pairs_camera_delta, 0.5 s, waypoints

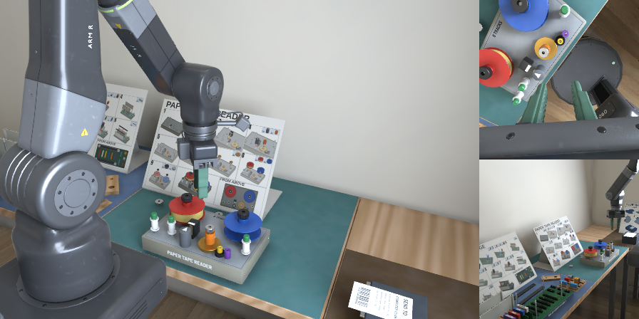R -83 60 829, -3 90 43, 28 43 -86, 31. Base. Camera 1389, 4 -90 -43

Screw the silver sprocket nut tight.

position x=-4 y=+3 z=-8 rotation rx=+0.1 ry=-3.6 rz=-1.7 | base forward=+0 left=+0 turn_left=+0.0
